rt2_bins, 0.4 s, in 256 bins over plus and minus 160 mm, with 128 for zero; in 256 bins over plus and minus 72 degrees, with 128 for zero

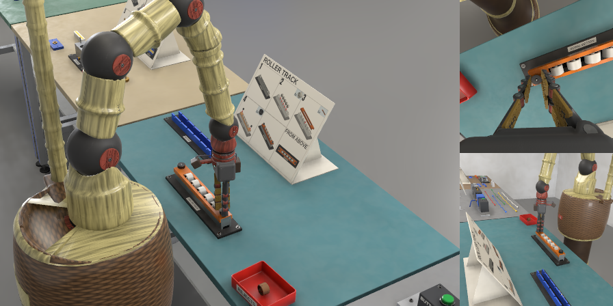R 423 142 80, -1 0 -100, 21 98 -1, 23. Camera -253 -1412 1372, 34 77 -55, 91 -41 0

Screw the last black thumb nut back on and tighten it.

0 128 128 128 128 127 49 226
